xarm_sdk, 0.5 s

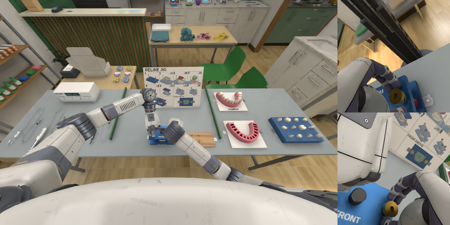R 429 -21 97, 0 0 -100, 99 -15 0, 30, tips 15 24 124, 24 69 125, 7 70 125, -10 40 58, -22 40 53. L 430 104 97, 0 0 -100, 98 19 0, 31, tips 15 -23 124, 23 -69 126, 6 -69 125, -10 -41 58, -22 -40 53. Base. Head 0 54. Camera 123 0 712, 58 0 -81, 0 -100 0
right.set_servo_cartesian([429.5, -20.9, 96.8, -179.8, 0.2, 81.3])
right.set_gripper_position(265)
right.move_thumb(15.0, 24.4, 124.3)
right.move_index(24.0, 68.8, 125.1)
right.move_middle(6.5, 70.0, 125.3)
right.move_ring(-9.8, 40.3, 58.3)
right.move_little(-21.7, 40.1, 52.9)
left.set_servo_cartesian([430.0, 103.7, 97.2, -179.9, 0.1, 101.0])
left.set_gripper_position(274)
left.move_thumb(15.5, -23.2, 124.2)
left.move_index(23.4, -69.2, 125.8)
left.move_middle(5.8, -69.0, 125.4)
left.move_ring(-9.8, -40.9, 58.1)
left.move_little(-21.8, -40.3, 52.7)
base.move(0.0, 0.0, 0.0)
head.move(0.1, 54.4)

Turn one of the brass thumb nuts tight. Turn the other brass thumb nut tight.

right.set_servo_cartesian([429.7, -21.2, 96.4, -179.8, 0.4, 120.4])
right.set_gripper_position(316)
right.move_thumb(14.9, 21.3, 124.3)
right.move_index(24.1, 72.0, 125.1)
right.move_middle(6.5, 72.4, 125.3)
right.move_ring(-9.7, 40.3, 63.3)
right.move_little(-21.1, 38.9, 59.1)
left.set_servo_cartesian([429.4, 104.1, 97.3, -180.1, 0.0, 139.7])
left.set_gripper_position(312)
left.move_thumb(15.5, -22.2, 124.2)
left.move_index(23.7, -71.8, 125.3)
left.move_middle(5.8, -72.7, 125.3)
left.move_ring(-9.7, -39.8, 63.3)
left.move_little(-21.4, -39.6, 57.6)
head.move(0.1, 54.3)
